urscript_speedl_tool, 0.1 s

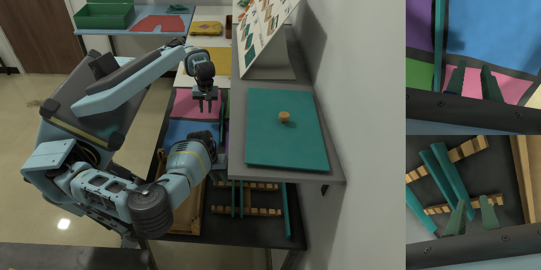R 45 831 612, 34 94 -6, -91 34 23, 23. L -7 811 1004, 0 100 1, -100 0 9, 26. Base. Camera 910, -2 70 72, 100 3 0

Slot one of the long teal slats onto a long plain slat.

speedl(in_tool([0.027, -0.055, 0.037, 0.18, -0.06, -0.31]), a=5) # right
rq_move(202) # right
speedl(in_tool([0.000, 0.000, 0.000, 0.00, 0.00, 0.00]), a=5) # left
rq_move(195) # left
set_base([0.000, 0.000, 0.00])
